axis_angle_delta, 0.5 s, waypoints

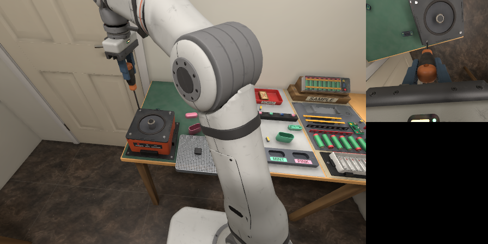R 471 411 275, 0 0 -100, -99 15 0, 31. Base. Head 8 48. Camera 2 161 579, 66 9 -74, 14 -99 0

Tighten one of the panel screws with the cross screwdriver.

position: -0.3 -0.1 -0.1; rotation: 0.00 0.00 1.00 66.6; gripper: 2.2
base: 0.0 0.0 0.0
